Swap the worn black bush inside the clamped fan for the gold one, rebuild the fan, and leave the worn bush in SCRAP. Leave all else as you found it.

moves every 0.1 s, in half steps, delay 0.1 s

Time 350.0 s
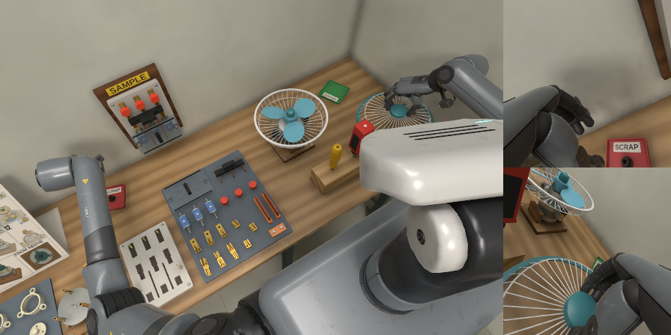C560 R596696415500600501417500555045t516514623i526575624m506574624r487541558e642644319 L360696358500600500567500426040t517481623i526425625m506425625r487460567e423658263

R475412514500492500500
R467422517500492500500e499470534
R461432521500492500500e495468540
R458448523500494500500e489472545
R450462526500494502500e485476545
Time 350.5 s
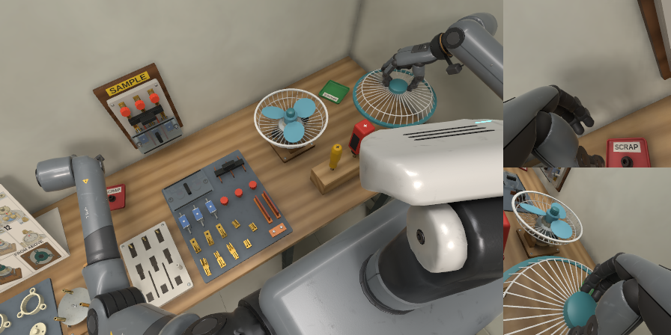C560 R588674419501600500412500548045t516514623i526575624m506574624r486542556e641636328 L360697358500600500567500426040t517481623i526425625m506425625r487460567e422658263

R442476530500494502500
R432484533500494500500
R420492532500494500500
R412498529500494500500
R409500519
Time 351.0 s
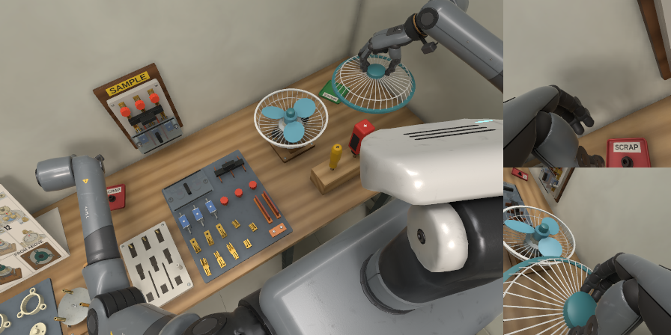C560 R571667428500600499410501543045t516514623i526575624m506574624r486542556e635630342 L360696358500600500567500426040t517481623i526425625m506425625r487460567e422658263

R408500507
R405498493
R402498481
R403498469
R403498459
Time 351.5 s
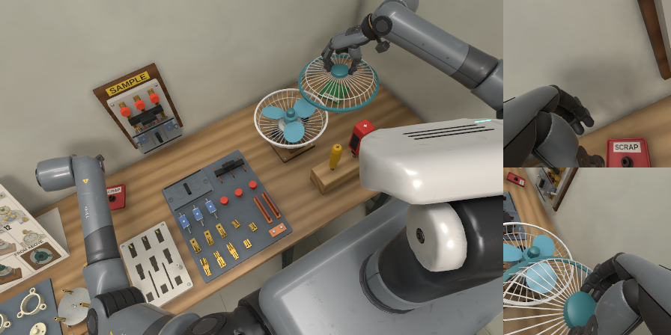C560 R545668429501600499409501542045t516514623i526575624m506574624r486542556e625633354 L360697358500600500567500426040t517481623i526425625m506425625r487460567e422658263

R404496451
R408496445
R413502442502498502500
R422512448
R445522462
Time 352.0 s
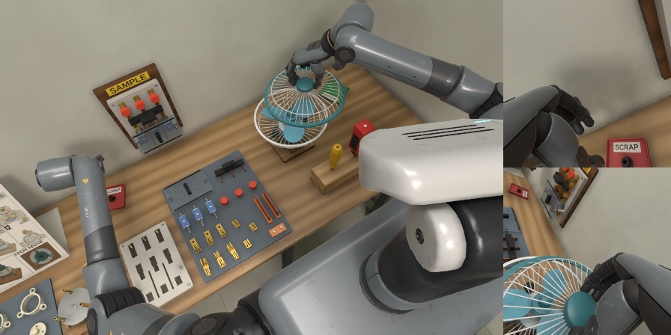C560 R520668416500600500409500542045t516514623i526575624m506574624r486542556e616638360 L360697358500600500567500426040t517481623i526425625m506425625r487460567e422658263

R470532480
R489534493
R500534498
R502534498
R500530498
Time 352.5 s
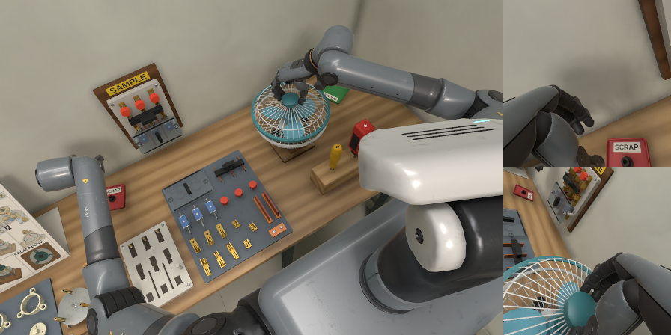C560 R511677410500600500409500541045t516514623i526575624m506574624r486542556e612644360 L360697358500600500567500426040t517481623i526425625m506425625r487460567e422658263

R500518500
hold
hold
hold
hold
R502502502
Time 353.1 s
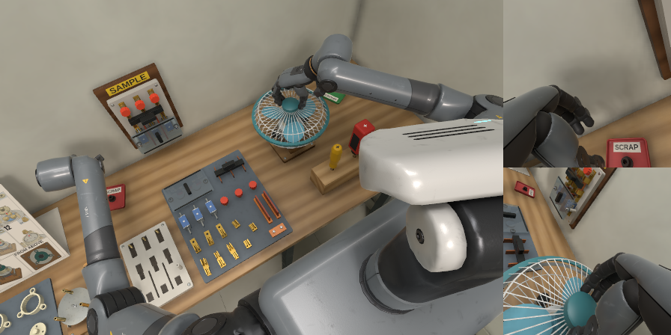C560 R511680410500600500409500542045t516514623i526575624m506574624r486542556e612645359 L360697358500600500567500426040t517481623i526425625m506425625r487460567e422658263

R504504502
R504508500
R502510500
R500512500
R498510500
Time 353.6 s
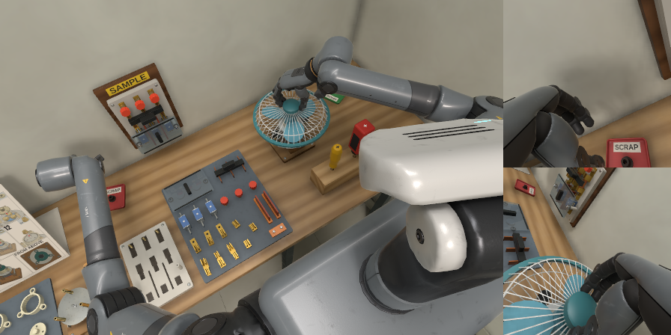C560 R512683411500600500409500542044t516514623i526575624m506574624r486542556e612645359 L360697358500600500567500426040t517481623i526425625m506425625r487460567e422658263

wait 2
R500506500
hold
R502508500
R502516500
R502524500
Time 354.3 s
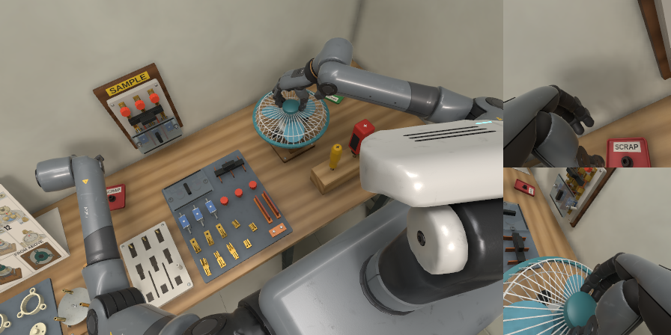C560 R512683411499600501409499542044t516514624i526575624m506574624r486542556e612646359 L360696357500600500567500426040t517481623i526425625m506425625r487460567e422658263

R502526500
hold
R502526500
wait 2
R502532500
R502538500
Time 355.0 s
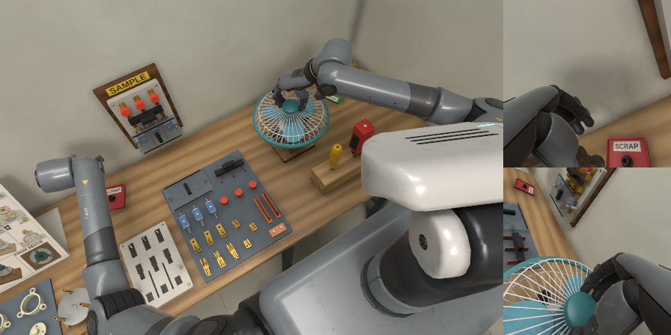C560 R512683411499600501409499542045t516513623i526575624m506574624r486542556e612646359 L360696357500600500567500426040t517481623i526425625m506425625r487460567e423658263

hold
hold
hold
R502524500
R502512500
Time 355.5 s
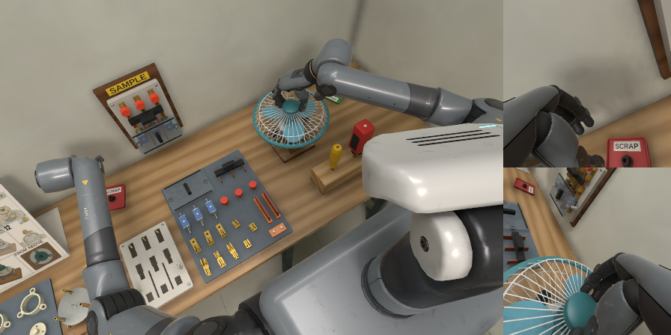C560 R512683411500600501409499542045t516513623i526575624m506574624r486542556e612646359 L360696357500600500567500426040t517481623i526425625m506425625r487460567e423658263

R502500500
R502492500
R502490500
hold
hold
R500492500t501512499i500494499m500494499
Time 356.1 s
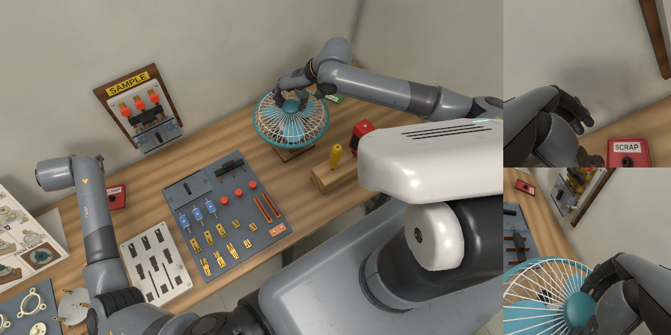C560 R512683411500600500409500541044t516514624i526575624m506574624r486542556e612646359 L360697358500600500567500426040t517481623i526425625m506425625r487460567e422658263

Rt500499500i500499500m500499500
R500494500i500501500m500501500
R500492498t500499500i500502500m500502500
R502480498t500499500i500503500m500503500
R502458498t500497500i500504500m500505500r500500501
R510438499t500493500i501509500m500510500r500499505
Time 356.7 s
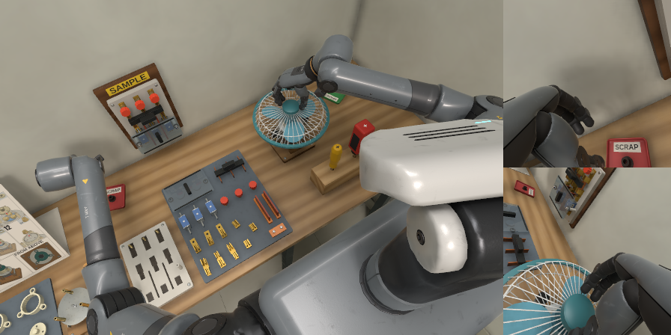C560 R512680411499600501409499542049t516512624i526577625m506576624r486542556e612645359 L360696358500600500567500426040t517481623i526425625m506425625r487460567e422658263

R522422500t501489500i501514500m500515500r500498507
R530414498t501489500i501514500m500514500r500498507e520452504
R534412497r500499505
R532430498t500497500m500504500r500500503
R524454498r500500502
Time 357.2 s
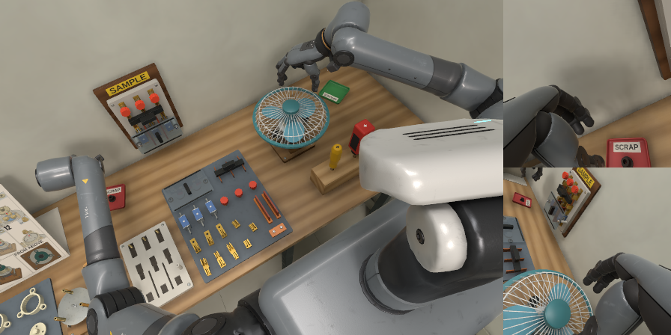C560 R518659410500600501409499541078t517499624i528594625m506593625r487540564e617634360 L360696358500600500567500426040t517481623i526425625m506425625r487460567e422658263

R514478499
Rr500500501
hold
hold
hold
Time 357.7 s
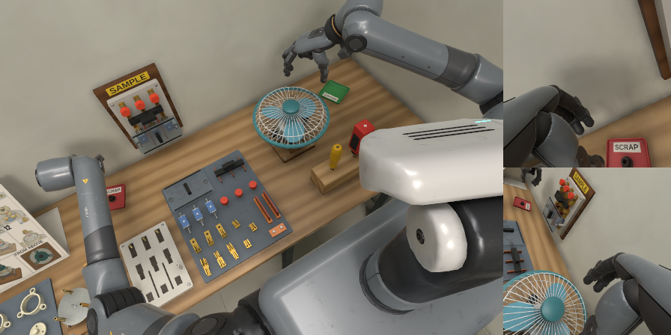C560 R521652410500600500409500541080t517498624i528595625m506595625r487540567e619631360 L360697358500600500567500426040t517481623i526425625m506425625r487460567e422658263

hold
hold
hold
hold
hold
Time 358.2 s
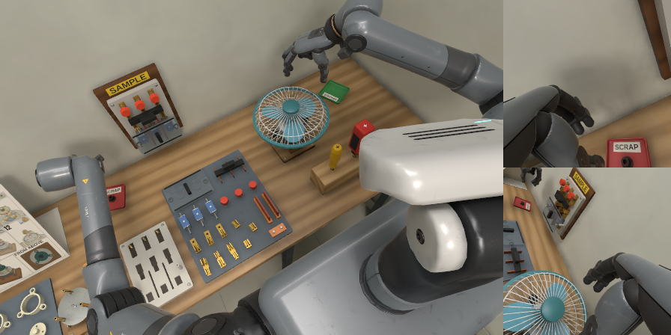C560 R521653410500600500409500541080t517498624i528595625m506595625r487540567e619631360 L360697358500600500567500426040t517481623i526425625m506425625r487460567e422658263

done
